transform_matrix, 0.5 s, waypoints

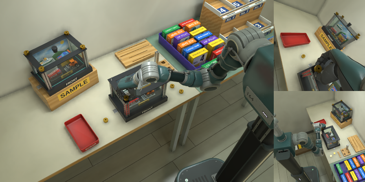R 434 -374 184, 0 1 -100, 77 -63 0, 19, tips 15 30 124, 24 64 125, 6 64 125, -10 40 65, -21 39 58. Base. Camera 639 327 1130, -22 -59 -78, -94 34 0
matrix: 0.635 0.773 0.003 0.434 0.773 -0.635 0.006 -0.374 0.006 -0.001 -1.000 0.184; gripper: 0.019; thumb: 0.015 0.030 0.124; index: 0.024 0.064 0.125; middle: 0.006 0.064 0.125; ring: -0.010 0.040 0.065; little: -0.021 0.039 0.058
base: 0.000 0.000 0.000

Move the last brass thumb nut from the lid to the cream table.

matrix: 0.455 0.891 0.007 0.439 0.891 -0.455 0.004 -0.370 0.006 0.005 -1.000 0.215; gripper: 0.004; thumb: 0.016 0.041 0.121; index: 0.023 0.056 0.124; middle: 0.006 0.058 0.123; ring: -0.010 0.040 0.059; little: -0.021 0.039 0.054
